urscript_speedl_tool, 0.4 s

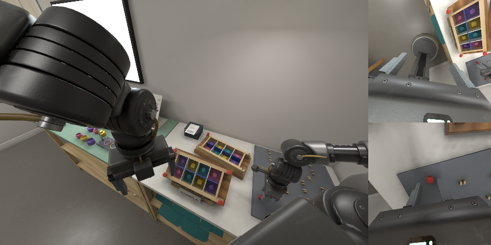R 382 629 261, 0 100 0, 47 0 88, 38. L -90 308 164, 0 100 0, 91 0 40, 110. Base. Camera 1548, 0 60 80, 100 0 0

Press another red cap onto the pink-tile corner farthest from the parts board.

speedl(in_tool([-0.003, -0.001, 0.018, 0.00, 0.00, 0.00]), a=5) # right
rq_move(167) # right
speedl(in_tool([0.000, 0.000, 0.000, 0.00, 0.00, 0.00]), a=5) # left
rq_move(0) # left
set_base([0.000, 0.000, 0.000])
